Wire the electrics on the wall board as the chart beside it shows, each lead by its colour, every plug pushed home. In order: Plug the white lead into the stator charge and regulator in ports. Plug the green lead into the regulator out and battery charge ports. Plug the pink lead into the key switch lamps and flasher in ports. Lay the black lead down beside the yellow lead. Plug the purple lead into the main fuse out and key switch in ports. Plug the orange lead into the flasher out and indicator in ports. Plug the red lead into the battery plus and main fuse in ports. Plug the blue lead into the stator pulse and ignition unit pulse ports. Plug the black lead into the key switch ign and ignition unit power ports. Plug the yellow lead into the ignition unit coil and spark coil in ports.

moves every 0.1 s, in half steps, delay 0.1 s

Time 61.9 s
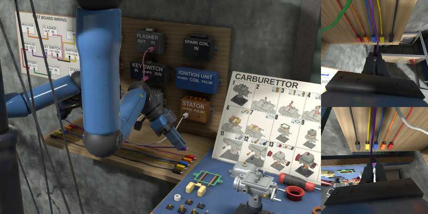C520 R519647549563577489517500599012e463607478 L405647613458577549424501434012e367607534

R446466494500462500500 L494468473500536500500
R444458522500462500500 L509462495500536500500
R440454540500464500500 L520460512500536500500
R437450556501464502500 L528458521502536499500
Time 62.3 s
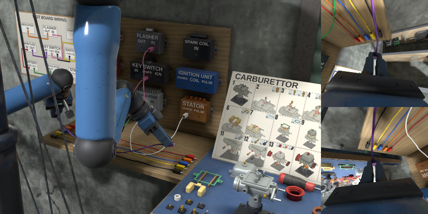C520 R507639546564576508489499599012e462604462 L403640606473577558410501457012e355605525

R433450565501464502500 L533456525502536499500
R431452573503464501500 L538458527501536497500
R431454578503464501500 L542460527501534497500
R432456579503466501500 L545460527501534497500
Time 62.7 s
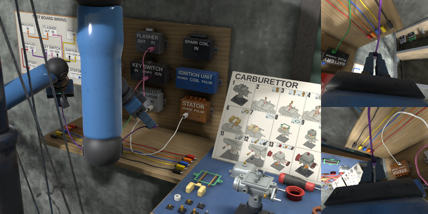C520 R493629559559576525462498593012e466606467 L410631612491577564401502484012e356605524

R434458583501466502500 L546462529499534498500
R437460588501466502500 L546464529499534498500
R444462591501466502500 L549464530501534497500
R450466595503466501500 L548464533501532497500
